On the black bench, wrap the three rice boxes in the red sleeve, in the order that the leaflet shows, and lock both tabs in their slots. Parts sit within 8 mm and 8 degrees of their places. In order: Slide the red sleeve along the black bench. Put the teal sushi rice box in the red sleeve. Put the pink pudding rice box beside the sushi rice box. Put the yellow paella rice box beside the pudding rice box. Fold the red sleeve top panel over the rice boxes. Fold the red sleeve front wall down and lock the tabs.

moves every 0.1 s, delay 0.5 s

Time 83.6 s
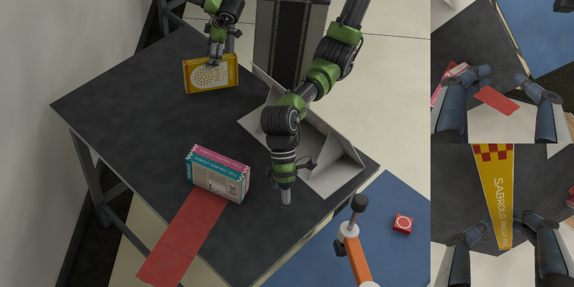C552 R495826595479593471526477406026t500479645i512521646m488521646e436747626 L541805443505600501510501401039t500529646i512472647m488472646e584765532

R505498446504456510500
R507498437502453509500
R510498431500451508500
R511497429499450507500
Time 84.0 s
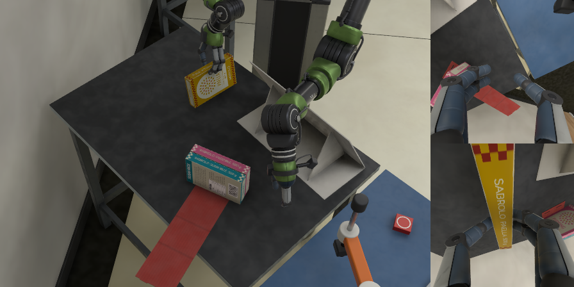C552 R495826585492594466569481431026t500479644i512521646m488521646e464750658 L542805444505600501510501401039t500529646i512472647m488472646e584765532

R514497428498449506500
R516497427497450507500
R518497426496450507500
R520498425494450508500
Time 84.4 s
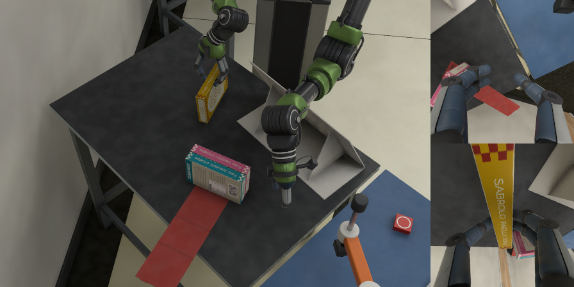C552 R496826569499595469594491467026t500479644i512521646m488521646e481759659 L542805443505600501510501401039t500529646i512472647m488472646e584765532

R521500426491450508500
R521502433489455508500
R518503445489463507500
R513502463491475505500
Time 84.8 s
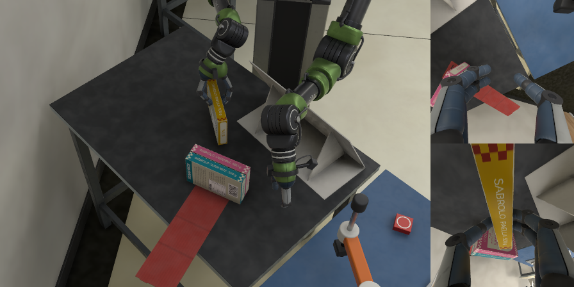C552 R501826542511596473594498533026t500479644i512521646m488521646e500773646 L542805443505600501510501401039t500529646i512472647m488472646e584765532

R507500480494487503500
R504499492496495501500
hold
hold
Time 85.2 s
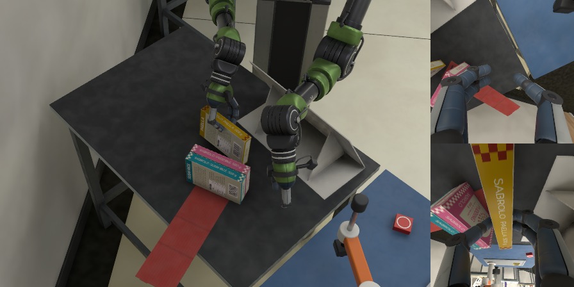C552 R508827518517595474562510578026t500479644i512522646m488521646e505780631 L542805443505600501510501401039t500529646i512472647m488472646e584765532

R500500500
R497505494499500499500
R495511488498500499500
R494514486
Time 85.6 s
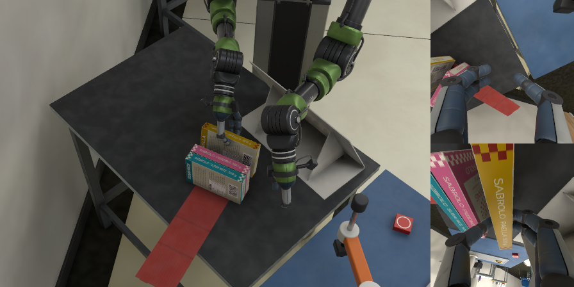C552 R510827510518594471547517586026t500479644i512522646m488521646e506781628 L542805443505600501510501401039t500529646i512472647m488472646e584765532

R495513489
R497508494
R499504497
R500501500
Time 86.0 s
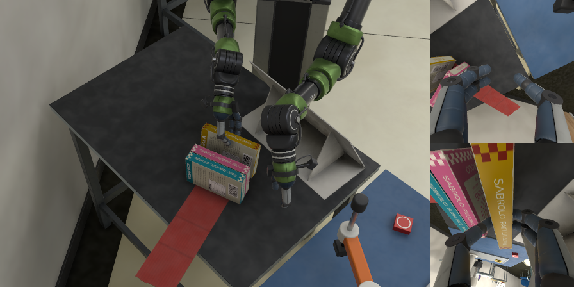C552 R510828509519594470547518586026t500479644i512522646m488521646e506782627 L542805443505600501510501401039t500529646i512472647m488472646e584765532

hold
hold
hold
hold
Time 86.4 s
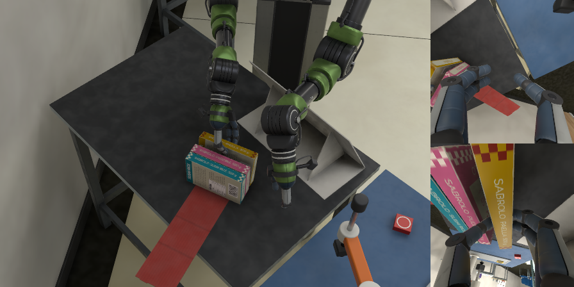C552 R508833505519593470548518586026t500479644i512522646m488521646e507783624 L542805443505600501510501401039t500529646i512472647m488472646e584765532

hold
R500499501
hold
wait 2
R500501501t500509497i500492497m500492497
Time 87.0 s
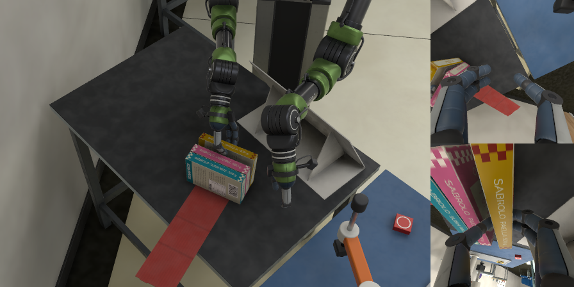C552 R508833505519593469547518586026t500479644i512522646m488521646e507783624 L542805443505600501510501401039t500529646i512472647m488472646e584765532

R500502501t500500499i500499500m500499500
Rt500499500i500501500m500501500
R500500501t500498500i500503500m500503500
R499497499
R498494497
R497490494t500499500
R496486492
R496475492t500498500
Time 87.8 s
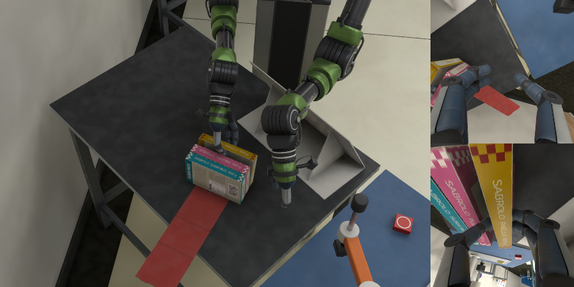C552 R508833505519593469547519586030t500477645i512523646m488523646e507783624 L542805443505600501510501401039t500529646i512472647m488472646e584765532

R497467494
R499472497
Rt500499501i500501500m500501500
R501496501t500499501
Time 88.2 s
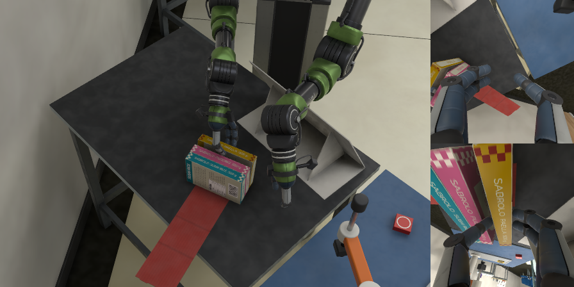C552 R507831504519593469548519586032t500476644i512525646m488525646e508783622 L542805443505600501510501401039t500529646i512472647m488472646e584765532

Rt500499501
hold
R500500498t500495500i500504500m500504500
R495496487501503496500t500487500i500513500m500513500
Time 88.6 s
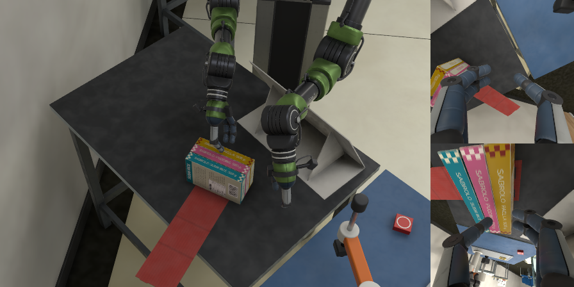C552 R505821501519593469548519586034t500475644i512525646m488525646e508784620 L542805443505600501510501401039t500529646i512472647m488472646e584765532

R489492473502507490500t500480500i500520500m500520500
R480492458503512484500t500478500i500523500m500523500
R472496448503515479500
R464502445503517476500
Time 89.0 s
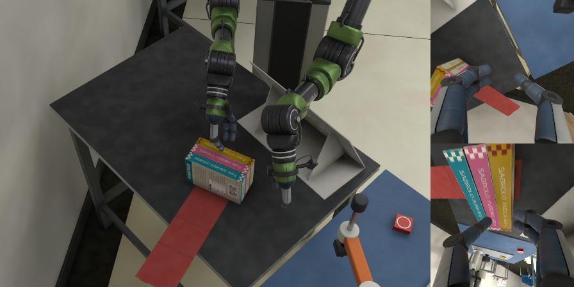C552 R505821501519593469547519586037t500472646i512527646m488527646e508784619 L542805443505600501510501401039t500529646i512472647m488472646e584765532

R459508447502519474500
R456515451502520473500
R456523455503522472500t500499500
R458533461504523471500
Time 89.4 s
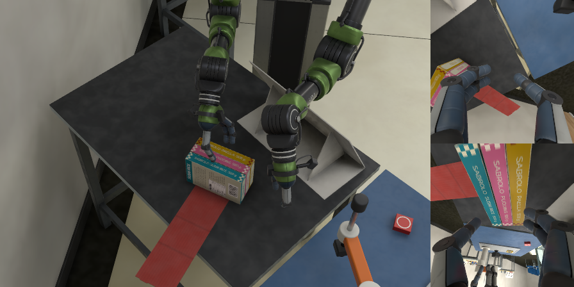C552 R500818489530590469559508580084t500449646i512550647m488550647e508786604 L542805443505600501510501401039t500529646i512472647m488472646e584765532

R460542466506524470500
R462548472508526469500
R464548476510528469500
R470541483511526472500
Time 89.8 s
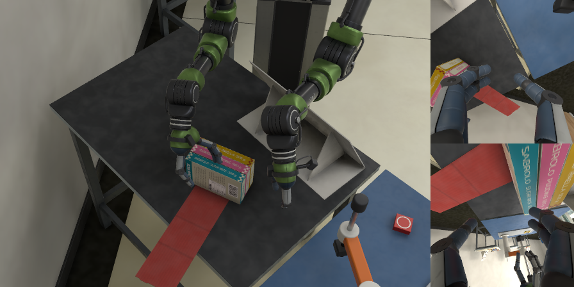C552 R487821473548580463573487567089t500447646i512553646m488553647e504786589 L542805443505600501510501401039t500529646i512472647m488472646e584765532

R478530489509521478500
R488517495506513487500
hold
R500502501501502499500
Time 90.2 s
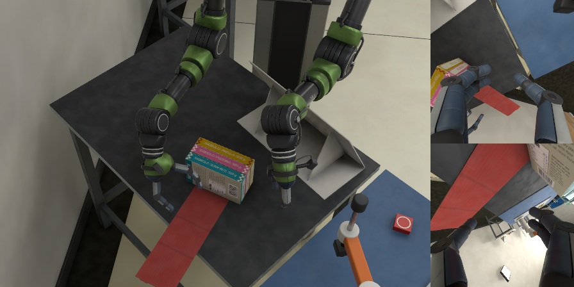C552 R472837459564559451577449538090t500446646i512553646m488553647e491781569 L542805443505600501510501401039t500529646i512472647m488472646e584765532

hold
R501500501
R501502501
R501511500
